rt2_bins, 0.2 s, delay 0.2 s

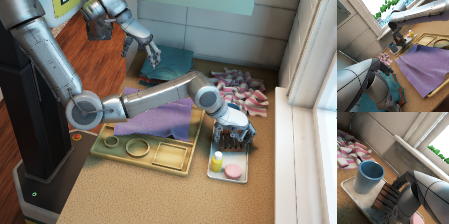R 724 -119 37, 2 1 -100, 93 36 3, 75, tips 11 5 134, 26 97 136, 7 96 136, -11 47 60. L 335 44 129, 0 0 -100, -100 0 0, 104, tips 9 10 133, 26 -112 135, 6 -113 135, -11 -43 72. Base. Camera 782 -1023 943, -21 70 -68, 94 33 5

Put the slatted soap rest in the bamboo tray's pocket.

0 102 108 134 128 128 116 107 128 128 128 128 128 128 128 128 128 128 128 128 128 128 128 128 128 128 0 128 128 128 128 128 128 128 128 128 128 128 128 128 128 128
